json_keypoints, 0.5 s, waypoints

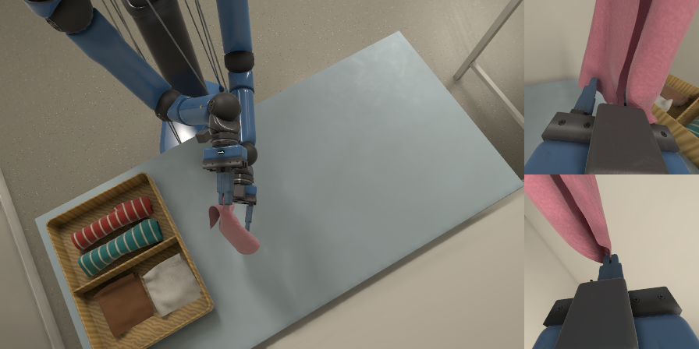R 669 -101 425, 87 -46 -14, 48 84 26, 2. L 680 -108 166, 82 -57 -3, -57 -82 0, 50. Base. Camera 932 -107 1318, -29 12 -95, 49 87 -4
{"right": {"points": [563.7, -45.3, 441.9, 663.4, -110.2, 422.6, 673.9, -91.9, 428.2]}, "left": {"points": [581.6, -39.7, 169.8, 659.9, -137.2, 165.5, 700.1, -79.5, 165.7]}, "base": [0.0, 0.0, 0.000]}

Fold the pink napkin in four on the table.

{"right": {"points": [563.7, -45.8, 442.2, 663.9, -109.9, 423.4, 673.6, -93.2, 428.6]}, "left": {"points": [570.2, -31.7, 167.8, 653.0, -122.1, 163.6, 682.4, -81.1, 163.7]}, "base": [0.0, -0.2, 0.000]}
